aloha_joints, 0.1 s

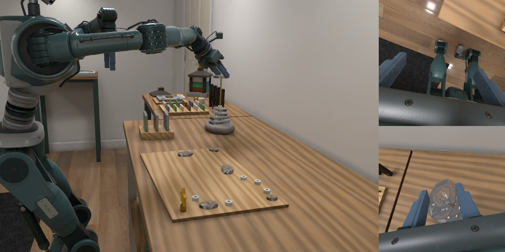R joints 97 23 -94 70 -114 57 45, 706 -99 236, 70 12 -71, 18 -98 1, 43. L joints 101 51 -75 131 -69 103 -97, 309 170 250, 0 0 -100, 0 -100 0, 110. Torso joints 414. Base. Camera 19 -1359 387, 39 89 -25, 92 -39 2
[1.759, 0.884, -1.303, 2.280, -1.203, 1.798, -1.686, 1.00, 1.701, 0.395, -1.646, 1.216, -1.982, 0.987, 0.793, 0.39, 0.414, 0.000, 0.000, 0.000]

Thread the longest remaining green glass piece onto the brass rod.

[1.759, 0.884, -1.303, 2.280, -1.203, 1.798, -1.686, 1.00, 1.684, 0.396, -1.653, 1.221, -1.999, 0.972, 0.807, 0.28, 0.414, 0.000, 0.000, 0.000]
